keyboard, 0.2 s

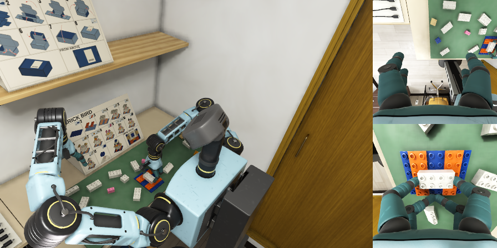R -41 986 857, -1 100 0, -78 -1 63, 56, tips 19 -34 130, 19 39 131, -19 6 124, -19 -5 125. L -329 685 580, 0 100 0, 62 0 79, 112, tips 19 66 131, 19 -66 131, -19 -66 131, -19 66 131. Base. Camera 1027, 8 59 80, 99 -14 0

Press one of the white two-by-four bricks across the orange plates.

R> x14 thumb -1 -31 9 index 0 46 17 middle 0 11 7 ring 0 -14 7 L> d1 f3 w3 e2 x19 thumb 0 -12 0 index 0 12 0 middle 0 12 0 ring 0 -12 0
